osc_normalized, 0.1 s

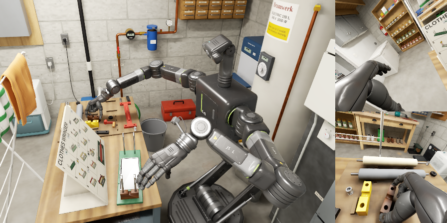R 603 -467 41, 24 37 -90, 84 -54 0, 49, tips 15 2 124, 15 88 126, 7 44 70, -10 40 62, -21 39 56. L 496 329 273, 34 7 -94, -92 -18 -34, 96, tips 15 12 123, 21 -106 124, 4 -106 125, -13 -107 122, -28 -104 102. Base. Camera 682 844 881, -34 -77 -54, -92 38 3

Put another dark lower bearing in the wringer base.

[-0.011, 0.026, 0.080, 0.000, 0.002, 0.007, 0.30, 0.000, 0.000, 0.000, 0.000, 0.000, 0.000, 0.000, 0.000, -0.011, 0.000, -0.001, -0.010, 0.000, 0.000, 0.000, 0.000, 0.000, 0.000, 0.000, 0.000, 0.000, -1.00, 0.000, 0.000, 0.000, 0.000, 0.000, 0.000, 0.000, 0.000, 0.000, 0.000, 0.000, 0.000, 0.000, 0.000, 0.000, 0.000, 0.000, 0.000]
